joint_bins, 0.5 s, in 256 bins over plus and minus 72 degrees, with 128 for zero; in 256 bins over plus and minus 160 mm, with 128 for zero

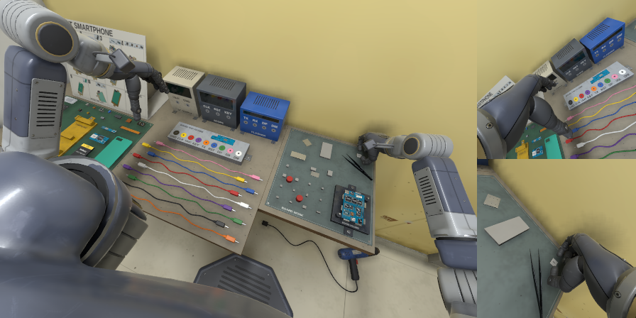R joints 41 52 -61 71 45 -61 -1, 633 -232 4, 3 1 -100, 96 29 3, 13, tips 18 27 107, 17 67 108, 6 43 75, -10 40 66, -21 39 60. L joints 85 69 -45 113 74 -103 12, 390 392 236, 0 0 -100, -100 0 0, 96, tips 15 12 123, 21 -106 124, 4 -106 125, -13 -107 122, -28 -104 102. Torso joints 519. Base. Camera 99 27 567, 52 21 -83, 37 -93 0

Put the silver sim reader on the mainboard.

127 127 128 126 128 130 127 27 127 131 128 128 126 128 128 128 128 128 128 128 128 128 128 128 128 128 128 128 128 128 255 128 128 128 128 128 128 128 128 128 128 128 128 128 128 128 128 128 128 128
